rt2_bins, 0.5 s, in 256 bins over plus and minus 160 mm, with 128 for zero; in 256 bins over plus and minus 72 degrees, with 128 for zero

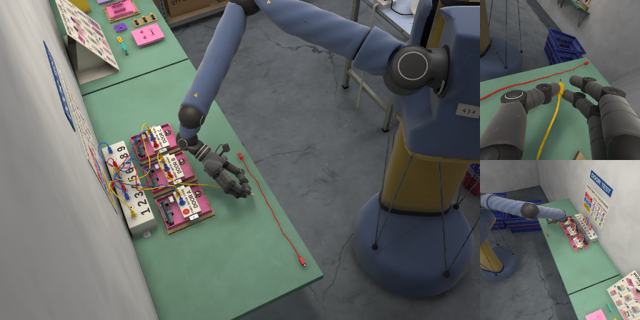R 313 -736 73, 38 79 -48, 88 -15 45, 9, tips 0 -11 172, 15 26 178, -15 14 178. Base. Camera 1211 -521 1375, -61 -15 -78, -14 99 -8

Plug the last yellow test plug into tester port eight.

0 110 52 171 87 125 144 255 128 128 128 128 128 128 128 128 128 128 128 128
